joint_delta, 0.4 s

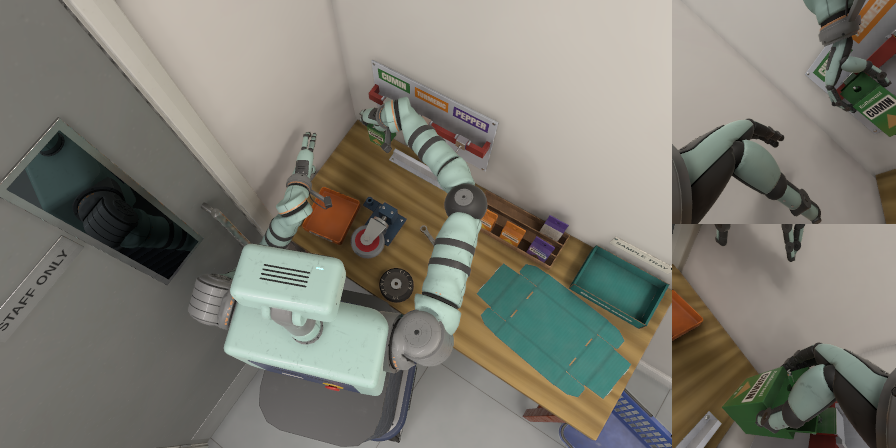R joints 92 31 -82 60 -91 55 139, 615 1 1086, 17 -8 -98, 37 93 -1, 55, tips 13 5 104, 17 72 105, 3 72 105. L joints 22 9 -21 131 2 -96 59, 490 150 1123, 64 9 -76, -76 -11 -65, 81, tips 13 10 103, 18 -89 104, 3 -90 105. Torso joints 336. Base. Camera -110 -254 2406, 30 21 -93, 23 -96 -15

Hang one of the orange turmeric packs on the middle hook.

R506517491554480486554512t500495500i500507500m500507500 L500500500501500500500500i500500500m500500500 B500500500
